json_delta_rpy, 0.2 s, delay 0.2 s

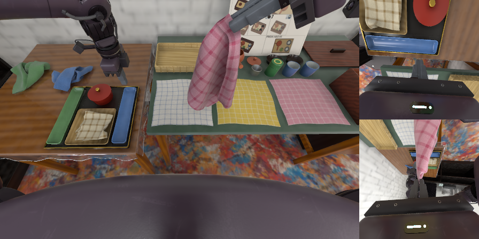R 401 -105 1116, 22 70 -68, -97 9 -22, 2. L 530 217 842, 0 0 -100, 100 -1 0, 0. Base. Head 0 60. Camera 121 -1 1249, 50 0 -87, 0 -100 0

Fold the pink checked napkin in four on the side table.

{"right": {"position": {"x": 0.1, "y": 0.3, "z": 0.0}, "grip": 0.03}, "base": {"forward": -1.9, "left": 60.6, "turn_left": 0.1}}
